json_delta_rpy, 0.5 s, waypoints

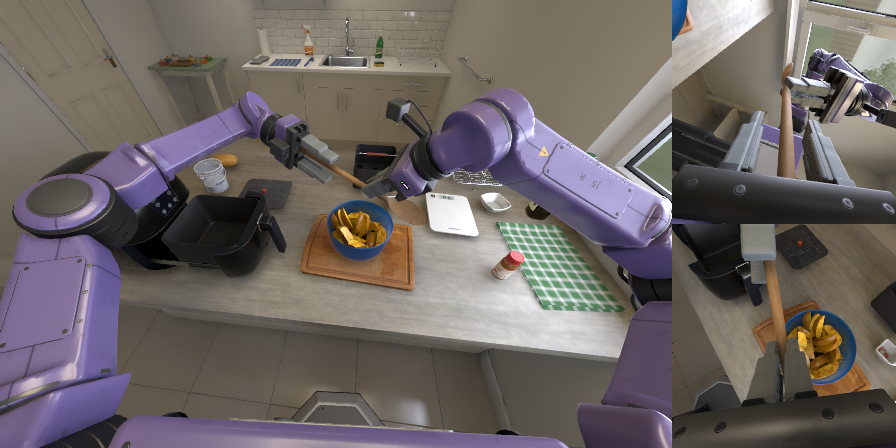R 486 -55 356, 40 53 -75, 87 -47 14, 10. L 524 38 375, -51 -82 -27, -11 -25 96, 44. Base. Head 2 48. Camera 129 3 639, 67 3 -74, 4 -100 0

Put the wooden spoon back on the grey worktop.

{"right": {"position": {"x": 0.1, "y": 0.0, "z": 0.3}, "rotation": {"roll": 0.1, "pitch": -0.1, "yaw": -0.1}, "grip": 0.00}, "left": {"position": {"x": 29.8, "y": 91.0, "z": 30.5}, "rotation": {"roll": 4.9, "pitch": -8.0, "yaw": 3.5}}, "head": {"pan": 0.1, "tilt": 0.0}}
